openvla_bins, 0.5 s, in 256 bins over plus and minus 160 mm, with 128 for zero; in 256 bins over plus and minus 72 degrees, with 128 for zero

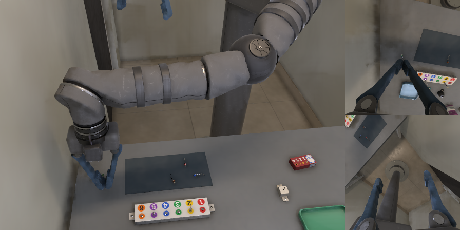R -75 -277 769, 1 73 68, -90 -30 33, 124. L -159 157 690, 1 79 61, 99 -9 9, 0. Camera 639, 0 -73 -69

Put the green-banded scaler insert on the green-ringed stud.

128 128 128 128 128 128 255 157 125 108 94 131 126 0
